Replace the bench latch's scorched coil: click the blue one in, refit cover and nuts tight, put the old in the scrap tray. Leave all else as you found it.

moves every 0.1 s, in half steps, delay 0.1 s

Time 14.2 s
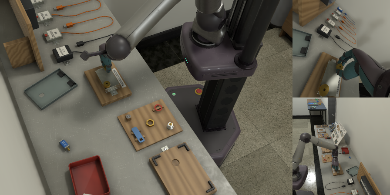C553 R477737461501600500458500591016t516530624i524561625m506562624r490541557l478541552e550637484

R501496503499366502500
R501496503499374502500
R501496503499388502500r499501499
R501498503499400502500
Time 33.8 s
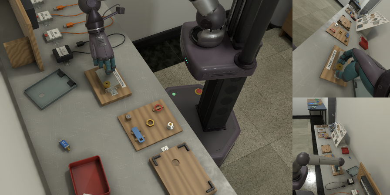C553 R477736461500600501530501405029t515525624i524568625m506569625r490540563l478539555e527647537

R501500503499634502500t500500501r500500502l501500502
R501500503499622502500l501500502
R501498503499598502500
R501496503499574502500l500500502
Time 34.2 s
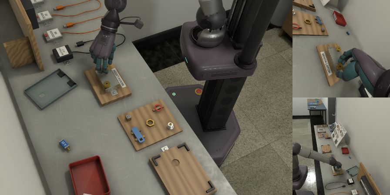C553 R477737462501600501454501411030t515524625i524569626m506569625r490540566l479539558e547634527

R501496503499560502500
R502498501499554502500
R502498501499552502500
R502498501499550502500
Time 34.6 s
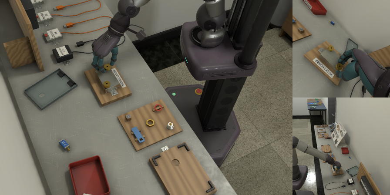C553 R477737462501600501422501438030t515524625i524569626m506569625r490540566l478539560e557630516

R502496501500550500500
R502496501500550500500
R502496501500550500500
R501498503499550502500
